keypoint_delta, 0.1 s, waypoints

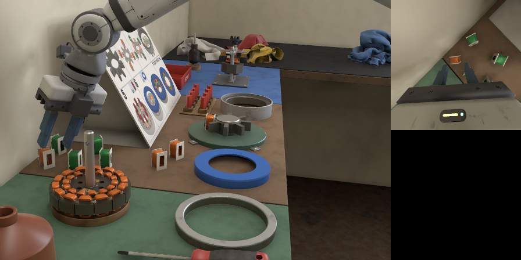R -246 323 790, -37 93 2, 70 26 67, 40. Camera 382, 2 34 94, 100 -5 0

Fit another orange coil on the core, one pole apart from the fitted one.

R492521499498499504498499504
